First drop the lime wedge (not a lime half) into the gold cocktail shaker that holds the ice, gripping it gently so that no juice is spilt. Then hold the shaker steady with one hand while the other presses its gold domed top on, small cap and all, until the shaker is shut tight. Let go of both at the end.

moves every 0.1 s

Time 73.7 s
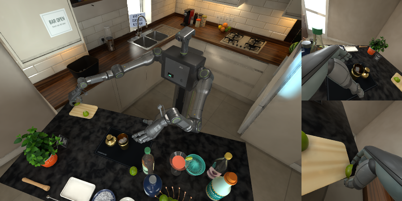C547 R322769493488598512418497443036t518518648i518593649m508551588r488548578l474547571e422714547 L481714386430561537545498589114t518513647i525376648m505375649r485375645l467377622e582745415

Rt500504500i500495500
Rt500504500i500495500
Rt500502500i500498500
Rt501505499i501496499m500500497r500501497l501500497
Rm500500496r500500496
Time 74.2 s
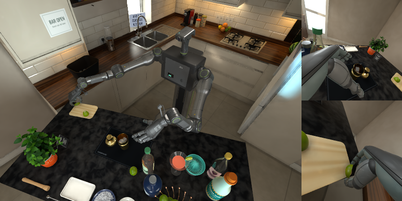C547 R322769493488598512418497443033t518520648i518590649m508552587r489548577l475547569e422714547 L481714386430561537545498589114t518513647i525376648m505375649r485375645l467377622e582745415

Rt500506499i500494499m500500496l501500497
Ri500494500m500500496r500500497l500500497
R505498503m500500496r500500497l500500497
Rm500500496r500501497l500501497
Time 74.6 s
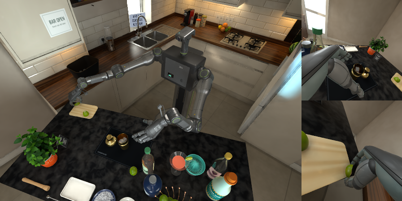C547 R322769493488598512418497443033t518520648i518590649m508552581r489548572l475547565e422714547 L481714386430561537545498589114t518513647i525376648m505375649r485375645l467377622e582745415

hold
hold
R505496502m500501499r499501499
R505495502
R505493502
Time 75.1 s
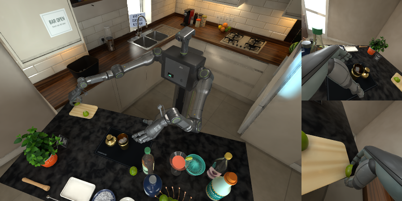C547 R322768493488598512418497443033t518520648i518590649m508552579r488549571l475548564e422714547 L481714386430561537545498589114t518513647i525376648m505375649r485375645l467377622e582745415

R505491502
R505490502
R507489501
R508489499
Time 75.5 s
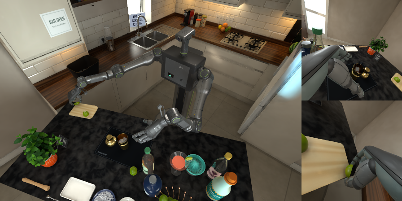C547 R322766493488598512418497443033t518520648i518590649m508553579r488549571l474548564e422714547 L481714386430561537545498589114t518513647i525376648m505375649r485375645l467377622e582745415

R511489496
R513489493
R515489491
R515489490
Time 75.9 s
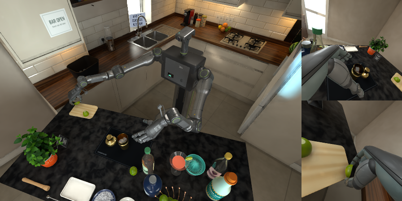C547 R324763491488598512418497443033t518520648i518590649m508553579r488549571l474548564e422718548 L481714386430561537545498589114t518513647i525376648m505375649r485375645l467377622e582745415

R514491492
R511493493
R509495496
hold
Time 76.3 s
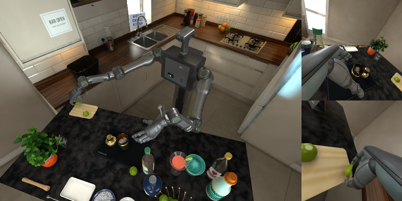C547 R327761488488598512418497443033t518520648i518590649m508553579r488549571l474548564e423720548 L481714386430561537545498589114t518513647i525376648m505375649r485375645l467377622e582745415

hold
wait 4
R503498502
hold
hold
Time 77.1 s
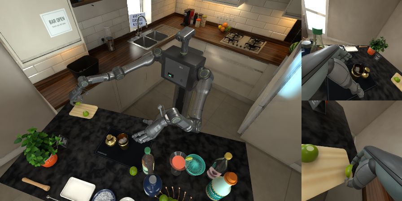C547 R328761488488598512418497443033t518520648i518590649m508553579r488549571l474548564e423720548 L481714386430561537545498589114t518513647i525376648m505375649r485375645l467377622e582745415

hold
R504492499 L498501500499501501500
R506485495 L495503499
R511478487496500502500 L490506498499503501500
R516474478491499502500 L487507497499503501500
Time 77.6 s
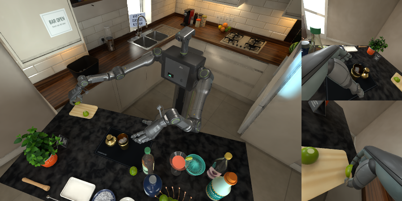C547 R329758486487599512418496443033t518520648i518590649m508553579r488549571l474548564e423719547 L479715386430561538547499588114t518513647i525376648m505375649r485375645l467377622e581746415

R525474469487498503500 L485509496499504501500
R532473461484498502500 L484510497499504500500
R540476456482497501500 L484510497499504500500
R545478454481497499500 L484510497498504500500
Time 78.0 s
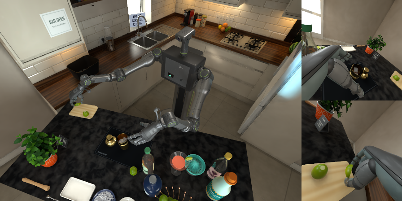C547 R337749473484599495419484443033t518520648i518590649m508553579r488549571l474548564e425727548 L474718384432561541551500586114t518513647i525376648m505375649r485375645l467377622e578746417

R549481455482497498500 L484509497497504501500
R550483457482498496500 L484508497497503501500
R552486458483498495500 L483507496496502502500
R552487459483498493500 L483506495495501503500
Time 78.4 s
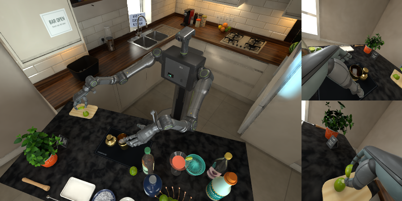C547 R352744458487596476420475445033t518520648i518590649m508553579r488549571l474548564e429735547 L468721383433562542555503584114t518513647i525376648m505375649r485375645l467377622e574745419

R554489460484498492500 L484506494495501504500
R554488460485498491500 L485507494496501504500
R555489461486499491500 L486509494497501503500
R555489461487499490500 L488512493499502502500
